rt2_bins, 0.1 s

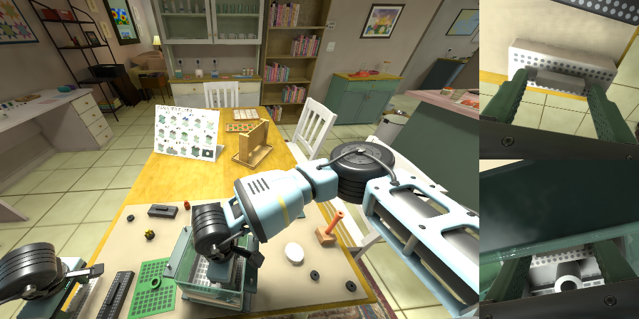R 329 -4 113, -4 -19 -98, -97 24 0, 62. L 317 429 56, 0 20 -98, -100 0 0, 64. Base. Camera 173 -8 618, 78 -7 -62, -9 -100 0

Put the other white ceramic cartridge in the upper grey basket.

0 128 128 128 128 128 128 111 128 128 127 128 128 128 106 128 128 128
